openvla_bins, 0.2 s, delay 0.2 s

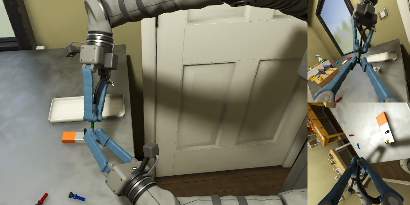R -145 32 719, -9 100 -1, 30 3 95, 10. L -141 79 713, -65 -58 50, 58 6 81, 12. Camera 671, 0 -73 -68

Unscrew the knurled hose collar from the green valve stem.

128 128 128 135 47 129 15 128 128 128 128 128 128 0
